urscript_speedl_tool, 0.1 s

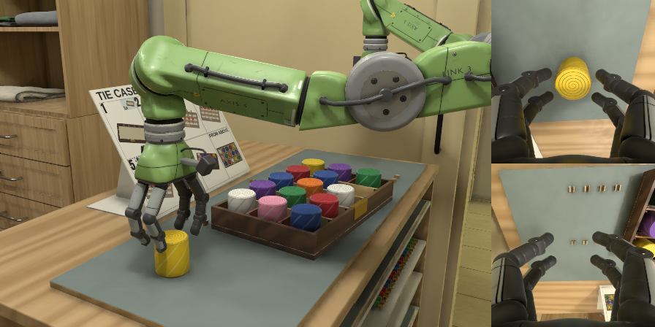R 323 200 1220, 0 100 0, -51 0 -86, 50, tips 18 -33 146, 18 33 146, -18 33 146, -18 -33 146. L -118 307 689, 1 100 1, -60 1 -80, 56, tips 18 37 146, 18 -36 146, -18 -36 146, -18 36 146. Base. Camera 386, 0 27 96, 100 0 0

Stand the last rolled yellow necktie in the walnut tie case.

speedl(in_tool([0.000, 0.000, 0.000, 0.00, 0.00, 0.00]), a=5) # right
rq_move(155) # right
set_thumb([0.000, 0.000, 0.000]) # right
set_index([0.000, 0.000, 0.000]) # right
set_middle([0.000, 0.000, 0.000]) # right
set_ring([0.000, 0.000, 0.000]) # right
speedl(in_tool([-0.003, 0.001, 0.011, 0.00, 0.00, 0.00]), a=5) # left
rq_move(140) # left
set_thumb([0.000, 0.000, 0.000]) # left
set_index([0.000, 0.000, 0.000]) # left
set_middle([0.000, 0.000, 0.000]) # left
set_ring([0.000, 0.000, 0.000]) # left
set_base([0.000, 0.000, 0.00])
